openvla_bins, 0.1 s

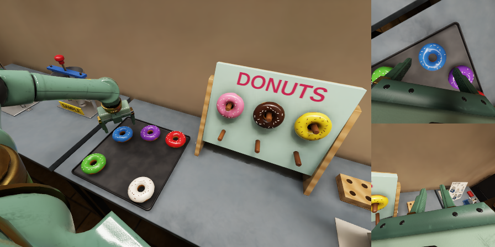R 444 -69 261, 83 -4 55, 54 -14 -83, 34. L -281 9 750, -9 58 81, 89 -31 32, 104. Base. Head 35 44. Camera 614, 0 -72 -69

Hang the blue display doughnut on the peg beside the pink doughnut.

128 128 128 128 128 128 79 126 132 135 128 128 128 240 128 128 128 128 128
